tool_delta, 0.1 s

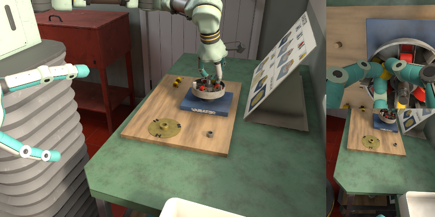R -183 208 361, 48 45 76, 78 18 -60, 142, tips 0 -82 147, 71 41 147, -71 41 147. L 167 403 842, 20 97 16, 20 12 -97, 7, tips 0 14 146, 5 -3 142, -12 -8 146. Base. Camera 1323, -1 52 85, 100 3 0

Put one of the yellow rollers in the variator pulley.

R500501500500500500500 L500500501500500500493t500497498i498500499m502504498 B500500500
